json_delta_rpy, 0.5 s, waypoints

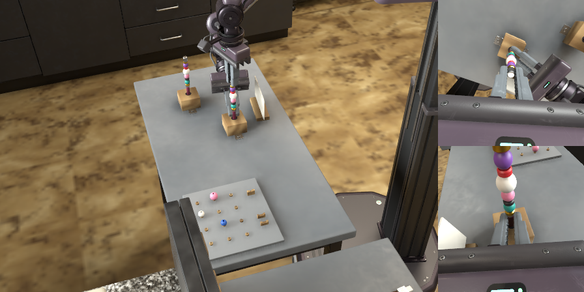R 457 -31 58, -9 87 -49, 99 10 0, 9. L 456 -24 177, 0 1 -100, 55 -83 0, 11. Base. Camera 450 1227 1067, 3 -74 -67, -100 0 -5

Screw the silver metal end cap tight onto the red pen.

{"right": {"position": {"x": -0.2, "y": 0.9, "z": -0.1}, "rotation": {"roll": -0.4, "pitch": -0.7, "yaw": -0.3}, "grip": 0.00}, "left": {"position": {"x": -0.4, "y": -1.6, "z": -0.3}, "rotation": {"roll": -0.4, "pitch": 0.2, "yaw": 15.0}, "grip": 0.24}, "base": {"forward": -0.1, "left": 0.1, "turn_left": 0.0}}
